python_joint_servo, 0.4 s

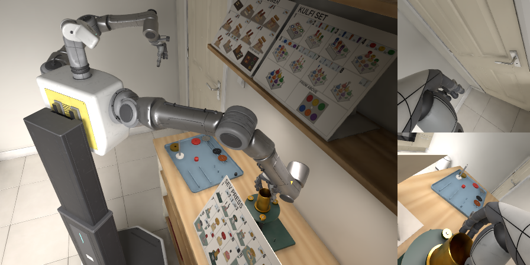R joints -23 104 -47 75 5 58 36, 273 -707 186, 1 -1 -100, 53 85 0, 60, tips 12 13 134, 26 89 136, 7 88 136, -11 43 71. L joints 97 47 -71 91 -112 93 -97, 661 81 489, 0 0 -100, -94 -35 0, 104, tips 9 10 133, 25 -112 135, 6 -113 135, -11 -113 131. Torso joints 923. Base. Camera -555 -843 1083, 70 39 -59, 49 -87 1
right.servo_j([-0.407, 1.810, -0.826, 1.317, 0.091, 1.017, 0.628])
right.gripper.move(0.060)
right.move_thumb(0.012, 0.013, 0.134)
right.move_index(0.026, 0.089, 0.136)
right.move_middle(0.007, 0.088, 0.136)
right.move_ring(-0.011, 0.043, 0.071)
left.servo_j([1.701, 0.823, -1.241, 1.594, -1.954, 1.622, -1.696])
left.gripper.move(0.104)
left.move_thumb(0.009, 0.010, 0.133)
left.move_index(0.025, -0.112, 0.135)
left.move_middle(0.006, -0.113, 0.135)
left.move_ring(-0.011, -0.113, 0.131)
torso.move(0.923)
base.move(0.000, 0.000, 0.000)

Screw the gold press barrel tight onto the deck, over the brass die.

right.servo_j([0.024, 1.644, -0.890, 1.013, -0.689, 1.515, 0.340])
right.gripper.move(0.059)
left.servo_j([1.700, 0.826, -1.241, 1.596, -1.954, 1.621, -1.697])
